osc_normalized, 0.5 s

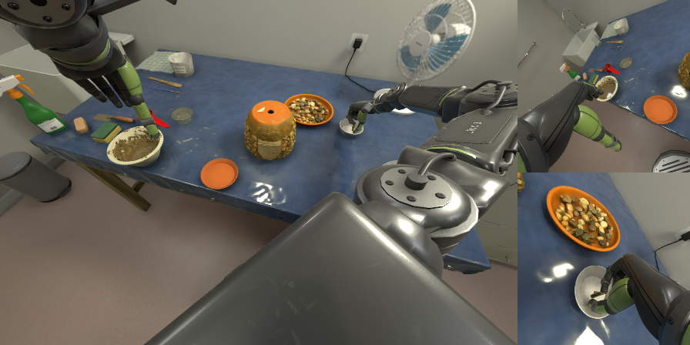R 326 -740 825, 0 -1 -100, 97 -26 0, 12, tips 21 10 124, 20 32 98, 5 41 64, -10 37 59, -22 38 54. L 422 -43 1148, 0 0 -100, -100 0 0, 96, tips 15 12 123, 21 -106 124, 4 -106 125, -13 -107 122, -28 -104 102. Camera 78 -47 1354, 45 -34 -82, -60 -80 0

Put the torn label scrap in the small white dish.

[0.004, 0.002, -0.002, 0.000, 0.000, 0.000, 1.00, 0.003, 0.192, -0.003, 0.000, 0.014, 0.037, 0.000, 0.000, 0.000, 0.000, 0.000, 0.000, 0.000, 0.000, 0.000, 0.000, 0.000, 0.000, 0.000, 0.000, 0.000, -1.00, 0.000, 0.000, 0.000, 0.000, 0.000, 0.000, 0.000, 0.000, 0.000, 0.000, 0.000, 0.000, 0.000, 0.000, 0.000]
